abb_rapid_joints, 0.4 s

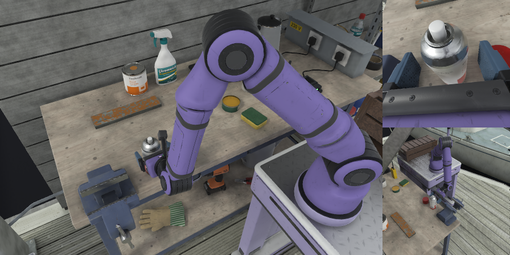R joints 31 42 4 127 -114 68 -11, 641 -459 1009, 0 -94 -33, -100 0 0, 94. Camera 831 146 1737, -35 -62 -70, -87 49 0
MoveAbsJ [30.7,41.7,4.1,127.5,-114.0,68.4,-11.4], vmax, fine, tool0;
g_MoveTo 93.7;

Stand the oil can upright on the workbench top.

MoveAbsJ [25.4,37.0,6.8,132.0,-106.3,71.1,-12.4], vmax, fine, tool0;
